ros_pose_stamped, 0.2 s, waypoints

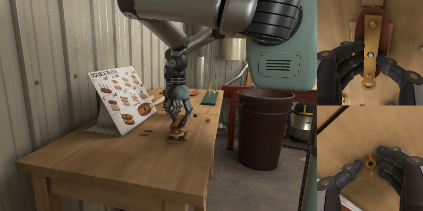R 581 -243 19, -4 2 -100, -96 27 4, 25, tips 0 -22 145, 23 20 147, 0 21 146, -23 21 146. L 407 6 75, -3 -2 -100, 98 22 -3, 18, tips 0 19 144, 23 -17 146, 0 -17 146, -23 -17 146. Base. Camera -8 820 361, 52 -82 -24, -85 -53 0
right_pose: {position: {x: 0.5815, y: -0.2434, z: 0.0190}, orientation: {x: 0.604, y: -0.796, z: -0.019, w: 0.010}}
right_gripper: {position: 0.0247}
right_thumb: {thumb_x: 0.0000, thumb_y: -0.0218, thumb_z: 0.1449}
right_index: {index_x: 0.0230, index_y: 0.0199, index_z: 0.1470}
right_middle: {middle_x: 0.0000, middle_y: 0.0206, middle_z: 0.1464}
right_ring: {ring_x: -0.0230, ring_y: 0.0208, ring_z: 0.1465}
left_pose: {position: {x: 0.4074, y: 0.0060, z: 0.0746}, orientation: {x: -0.626, y: -0.780, z: 0.015, w: 0.006}}
left_gripper: {position: 0.0183}
left_thumb: {thumb_x: 0.0000, thumb_y: 0.0190, thumb_z: 0.1444}
left_index: {index_x: 0.0230, index_y: -0.0174, index_z: 0.1460}
left_middle: {middle_x: 0.0000, middle_y: -0.0170, middle_z: 0.1462}
left_ring: {ring_x: -0.0230, ring_y: -0.0168, ring_z: 0.1462}
base: {forward: 0.0000, left: 0.0000, turn_left: 0.000}

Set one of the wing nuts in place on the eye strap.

right_pose: {position: {x: 0.5812, y: -0.2438, z: 0.0179}, orientation: {x: 0.604, y: -0.796, z: -0.019, w: 0.010}}
right_gripper: {position: 0.0100}
right_thumb: {thumb_x: 0.0000, thumb_y: -0.0168, thumb_z: 0.1450}
right_index: {index_x: 0.0230, index_y: 0.0139, index_z: 0.1461}
right_middle: {middle_x: 0.0000, middle_y: 0.0106, middle_z: 0.1464}
right_ring: {ring_x: -0.0230, ring_y: 0.0108, ring_z: 0.1465}
left_pose: {position: {x: 0.4079, y: 0.0061, z: 0.0750}, orientation: {x: -0.626, y: -0.780, z: 0.015, w: 0.006}}
left_gripper: {position: 0.0196}
left_thumb: {thumb_x: 0.0000, thumb_y: 0.0198, thumb_z: 0.1442}
left_index: {index_x: 0.0230, index_y: -0.0181, index_z: 0.1458}
left_middle: {middle_x: 0.0000, middle_y: -0.0176, middle_z: 0.1459}
left_ring: {ring_x: -0.0230, ring_y: -0.0164, ring_z: 0.1448}
base: {forward: -0.0002, left: 0.0001, turn_left: 0.000}
